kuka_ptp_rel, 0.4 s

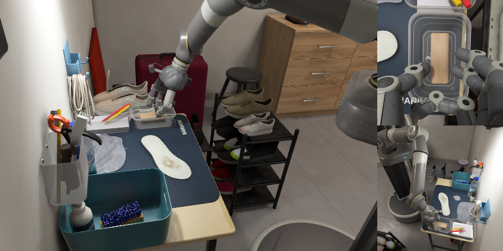R joints -29 69 -47 87 74 62 -30, 748 55 785, 29 29 -91, 70 -72 -1, 33, tips 0 -29 176, 30 33 178, 0 28 177, -30 -25 119. Torso joints 771. Camera 160 844 1336, 42 -73 -54, -85 -53 5

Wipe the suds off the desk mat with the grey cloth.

PTP_REL {A1 -4.60, A2 -5.84, A3 -1.74, A4 5.66, A5 1.15, A6 0.29, A7 -0.26}
GRIP(35.0)
SET_middle({middle_x 0.0, middle_y 1.0, middle_z 0.8})
